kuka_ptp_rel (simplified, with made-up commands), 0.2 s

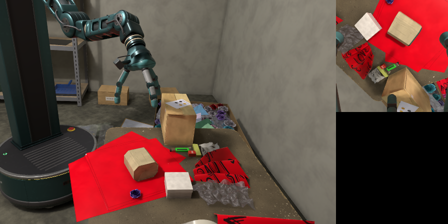R joints -3 46 59 -20 -58 -149, 723 -3 769, 21 0 -98, -90 39 -19, 148, tips 0 -84 153, 73 42 153, -73 42 153. Torso joints 522. Camera 1221 -540 1064, -54 73 -42, 78 62 8

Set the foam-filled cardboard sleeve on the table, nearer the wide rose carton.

SET_torso({t1 -19.2})
